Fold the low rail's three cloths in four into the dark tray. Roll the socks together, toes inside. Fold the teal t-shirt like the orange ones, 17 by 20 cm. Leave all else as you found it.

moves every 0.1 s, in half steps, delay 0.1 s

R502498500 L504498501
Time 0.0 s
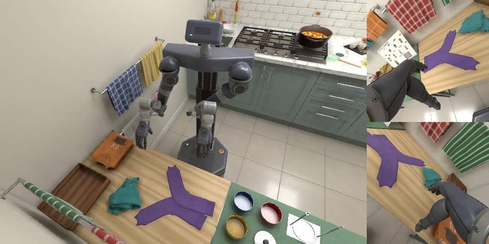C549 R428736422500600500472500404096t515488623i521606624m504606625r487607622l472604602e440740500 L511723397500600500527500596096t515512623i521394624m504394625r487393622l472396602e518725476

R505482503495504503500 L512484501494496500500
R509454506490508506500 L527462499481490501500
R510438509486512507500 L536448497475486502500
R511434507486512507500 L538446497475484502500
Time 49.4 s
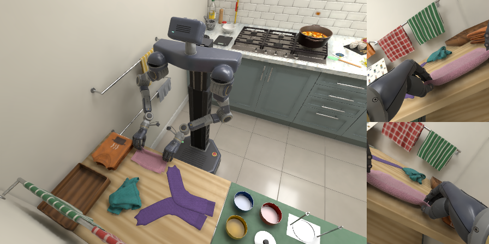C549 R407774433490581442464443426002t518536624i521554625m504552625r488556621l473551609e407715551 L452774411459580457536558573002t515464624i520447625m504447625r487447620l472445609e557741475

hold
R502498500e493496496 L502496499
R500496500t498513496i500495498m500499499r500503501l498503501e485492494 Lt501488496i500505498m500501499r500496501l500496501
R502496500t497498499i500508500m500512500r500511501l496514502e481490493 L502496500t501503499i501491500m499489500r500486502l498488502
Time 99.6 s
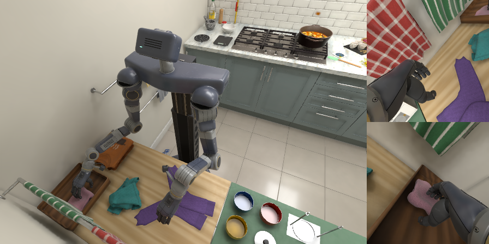C549 R334772357488596475458472414067t515506624i521588626m504588625r487589621l472590609e402729450 L467726314500600500571500570047t515484624i521422625m504422625r487422622l472420609e523725376

R501496502
R502496500502500499500
R502496500
R501494502502500500500
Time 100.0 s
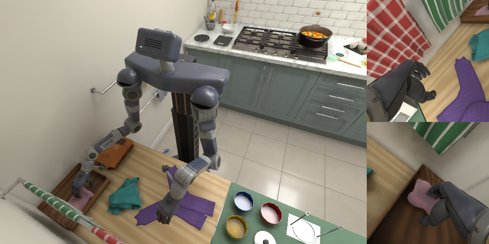C549 R334772357489597476457474413066t515506624i521587626m504588625r487589621l472590609e402729450 L467726314500600500571500570047t515484624i521422625m504422625r487422622l472420609e523725376

R501496502502500499500
R501496502
R501496502502500499500
R501488504504500499500
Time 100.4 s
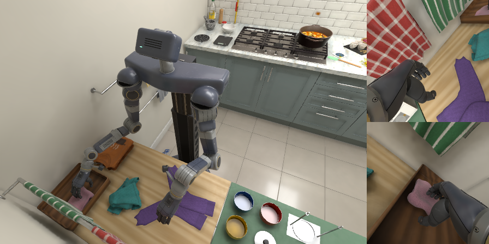C549 R335771357490597478457476413066t515506624i521587626m504588625r487589621l472590609e401729449 L467726314500600500571500570047t515484624i521422625m504422625r487422622l472420609e523725376

R503480505504500499500
R503478505502500499500
R503478505503500497500
R503478505505500497500
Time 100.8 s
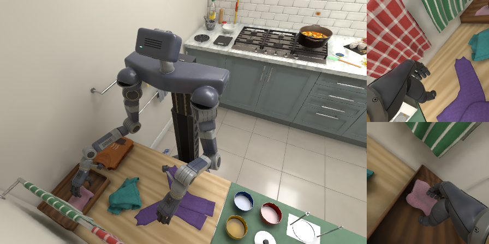C549 R335768358491598480457478412066t515506624i521587626m504588625r487589621l472590609e401729449 L467726314500600500571500570047t515484624i521422625m504422625r487422622l472420609e523725376

R503478505504500499500
R503478505504500499500
R503474505
R500462508502498499500e484494504
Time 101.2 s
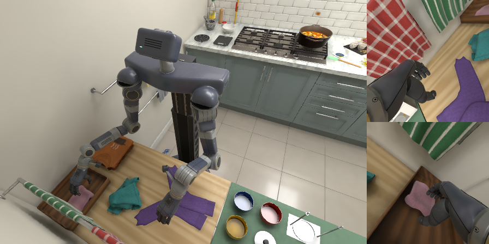C549 R335763359492598484456482412066t515506624i521587626m504588625r487589621l472590609e399728449 L467726314500600500571500570047t515484624i521422625m504422625r487422622l472420609e523725376

R499450512
R498444516
R498442516
R496442516
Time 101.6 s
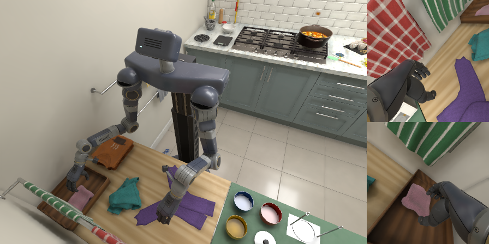C549 R335753361493599485457483411066t515506624i521587626m504588625r487589621l472590609e397727449 L467726314500600500571500570047t515484624i521422625m504422625r487422622l472420609e523725377

R498444516
R498444514
R498448514
R499468510
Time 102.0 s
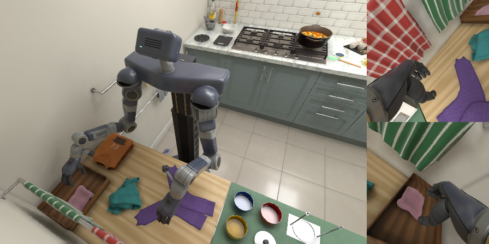C549 R334740364493599485457483411066t515506624i521587626m504588625r487589621l472590609e393726449 L467726314500600500571500570047t515484624i521422625m504422625r487422622l472420609e523725377

R501488504
hold
hold
hold
hold
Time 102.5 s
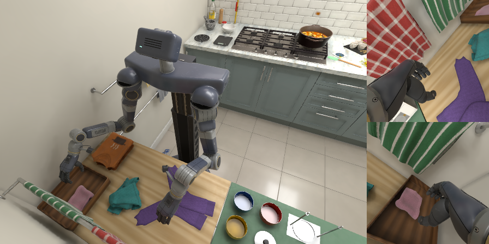C549 R334737365493599485457483411066t515506624i521587626m504588625r487589621l472590609e392725449 L467726314500600500571500570047t515484624i521422625m504422625r487422622l472420609e523725377

R502500500
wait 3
R534492503498500501500t500509500i500492500m500492500r500491500l500494500 L504498509495494503500t500497500i500502500m500501500r500501500l500501500
R569484505495500503500t500503500i500499500m500499500r500494500l500495500 L508498518490488508500t500491499i500505499m500502499
R581482506493502504500t500510500i500496500m500498500r500495500l500495500 L511498523489486510500t500496500i500502500m500501500l500501500
R581482506493502502500t500504500i500495500m500495500r500495500l500495500 L509500523490486508500t500502500i500499500m500501500
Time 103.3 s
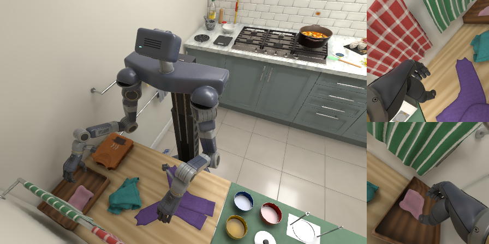C549 R341735365492598483457481412057t515511624i521583626m504584625r487582621l473585609e398728450 L467726316497600496568505573042t515481624i521424625m504423625r487423622l473421609e522727382

R579484506495500503500t500504500i500496500m500495500l500495500 L507500520490486508500
R575484505495500503500t500502500i500495500m500495500r500496500 L508500518488486507500i500499500
R575484505495500503500t500501500i500498500m501500500 L508500518488486507500
R577484505495500503500t500509499i500494499m500498500 L507500520490486508500
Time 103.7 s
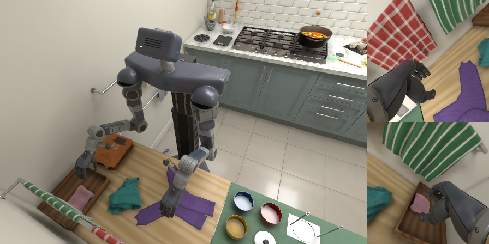C549 R358731366489597478457476413048t515516624i521579626m504580625r487578621l473579609e412731452 L469726320492599487559515580044t515482624i521424625m504424625r487423622l473421609e520730395

R579484506495500503500t500501500i500499500m500497500 L507500522490486508500
R579484506493500502500t500506500i500496500 L507500522490486508500
R577484505493500502500t500497500i500501500 L507500522490486508500
R571486506 L507500520490486506500
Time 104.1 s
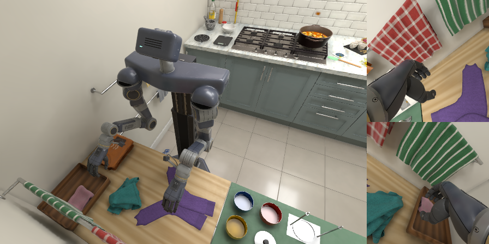C549 R376728367487596474457471414041t515520624i521575625m504577625r487577622l473579609e428730456 L470726324488597478548525584044t515482624i521424625m504424625r487423622l473421609e516731411

R544490505498498501500e536494511 L503500511493492504500
R514496502e518498501
L500500500
hold
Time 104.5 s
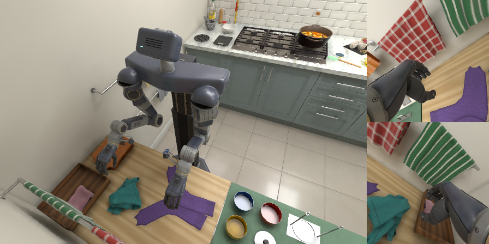C549 R385726368486595472458468415043t515518624i521576625m504576625r487577622l473579609e436729459 L471726326486595472542531585044t515482624i521424625m504424625r487423622l473421609e513729421

hold
hold
L501498504
R501500502 L499500504
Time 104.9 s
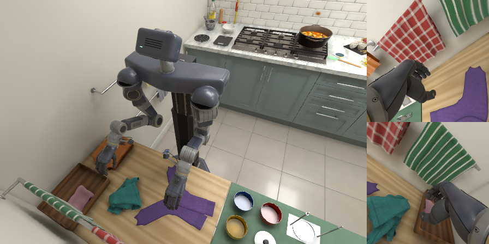C549 R385726368486595472458469415043t515518624i521576625m504576625r487577622l473579609e436729459 L471726326486595472542531585044t515482624i521424625m504424625r487423622l473421609e513729421

R501500502 L499500504
hold
hold
hold
B495502500
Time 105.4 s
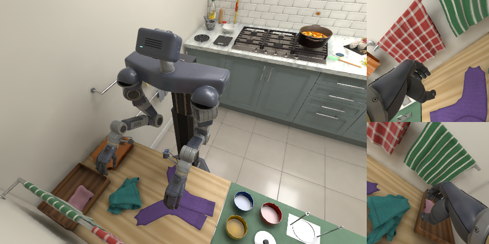C549 R385726368486595472458469415043t515518624i521576625m504576625r487577622l473579609e437729459 L470726326486595472542531585044t515482624i521424625m504424625r487423622l473421609e513729421

B486506500
B476511500
B467515500
B459519500
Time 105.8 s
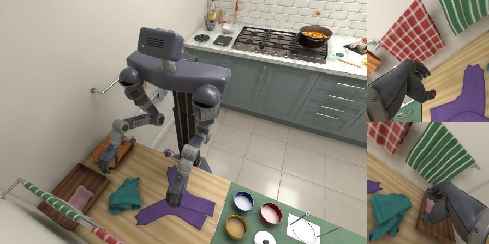C549 R389727371486595472458469415043t515518624i521576625m504576625r487577622l473579609e442729463 L474726330487595472542531585044t515482624i521424625m504424625r487423622l473421609e518729425

B452522500
B447524501
B444525501
B442527500
